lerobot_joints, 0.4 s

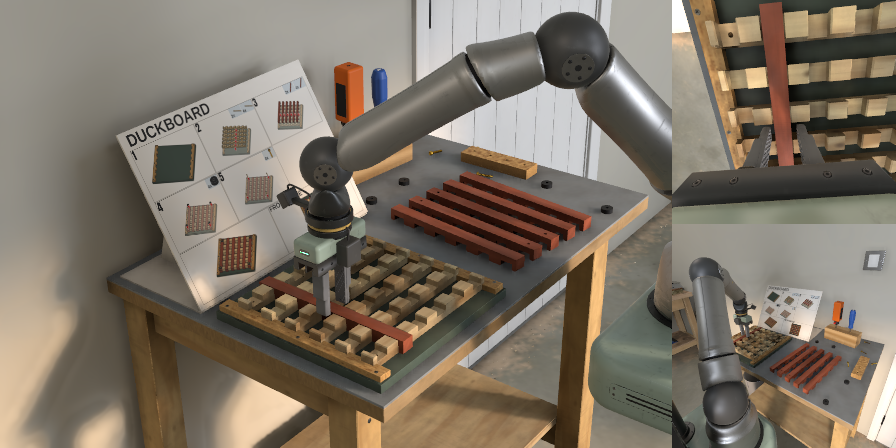R joints -57 36 -18 87 12 58 36, 446 404 48, 0 0 -100, 0 -100 0, 33. Torso joints 413. Base. Camera -463 1446 897, 58 -67 -46, -77 -64 -4
{"j1.pos": -57.0, "j2.pos": 36.0, "j3.pos": -17.6, "j4.pos": 87.5, "j5.pos": 11.9, "j6.pos": 58.3, "j7.pos": 36.3, "grip.pos": 30, "t1.pos": 412.5, "forward.pos": 0.0, "left.pos": 0.0, "turn_left.pos": 0.0}

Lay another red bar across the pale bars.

{"j1.pos": -54.6, "j2.pos": 26.4, "j3.pos": -19.1, "j4.pos": 99.6, "j5.pos": 10.0, "j6.pos": 55.6, "j7.pos": 33.0, "grip.pos": 33, "t1.pos": 412.5, "forward.pos": 0.0, "left.pos": 0.0, "turn_left.pos": 0.0}
